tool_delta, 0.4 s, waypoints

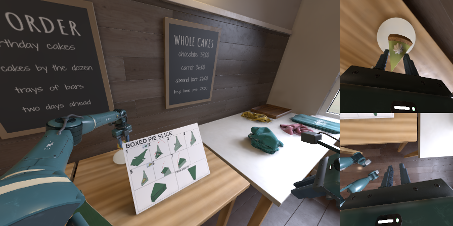R 351 310 200, -10 93 36, 80 -14 59, 18. L -296 473 601, -1 100 -2, 55 2 83, 41. Base. Head 32 23. Camera 581, 0 39 92, 100 0 0

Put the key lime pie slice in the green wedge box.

R500500500 L435508437500501527499 B500500500
